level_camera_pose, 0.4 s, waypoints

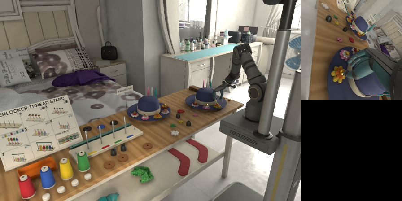R 486 689 1568, 0 100 0, -99 0 11, 24, tips 13 21 105, 20 58 105, 6 57 105. Base. Camera 784, -1 40 92, 100 2 0
R621672642500600500401500511024t500500500i500500500m500500500 B500500500

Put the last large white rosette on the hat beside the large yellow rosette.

R587671618500600500413499549067t500478500i500521500m500522500
